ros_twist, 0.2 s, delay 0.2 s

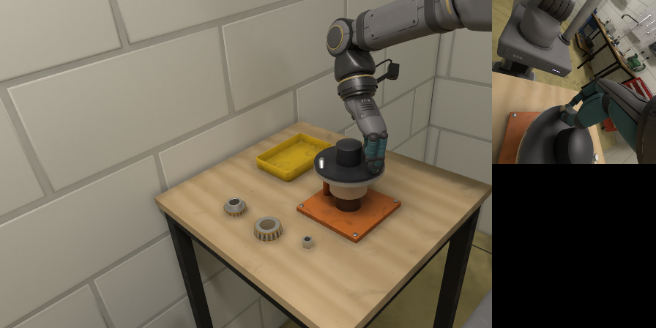R 399 42 127, 0 -1 -100, -78 62 -1, 7, tips 15 24 104, 14 53 106, 6 36 55. Base. Camera 67 562 504, 69 -52 -51, -65 -75 -12

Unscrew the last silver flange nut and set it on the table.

twist: {linear: {x: 0.001, y: -0.004, z: 0.004}, angular: {x: -0.01, y: 0.01, z: -2.08}}
gripper: {position: 0.012}
thumb: {thumb_x: 0.000, thumb_y: 0.000, thumb_z: 0.000}
index: {index_x: 0.000, index_y: 0.000, index_z: 0.000}
middle: {middle_x: 0.000, middle_y: 0.000, middle_z: 0.000}
cmd_vel: {linear: {x: 0.000, y: 0.000}, angular: {z: 0.00}}
